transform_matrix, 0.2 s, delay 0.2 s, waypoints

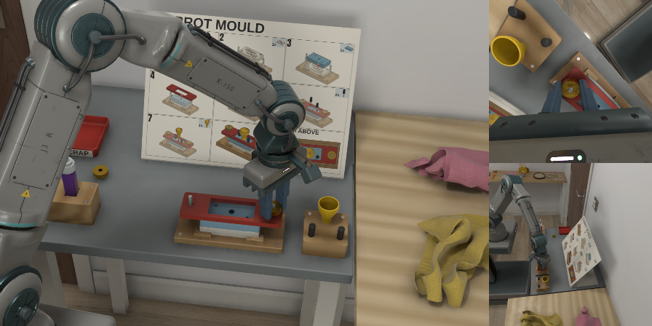R 426 -343 76, 0 -2 -100, -81 58 -1, 27. Base. Camera -459 -434 982, 73 12 -67, 19 -98 3
matrix: -0.584 -0.812 0.001 0.426 -0.811 0.584 -0.022 -0.343 0.017 -0.014 -1.000 0.076; gripper: 0.027
base: 0.000 0.000 0.000

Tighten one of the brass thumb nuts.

matrix: -0.577 -0.817 0.001 0.426 -0.816 0.577 -0.022 -0.343 0.018 -0.014 -1.000 0.077; gripper: 0.000
base: 0.000 0.000 0.001
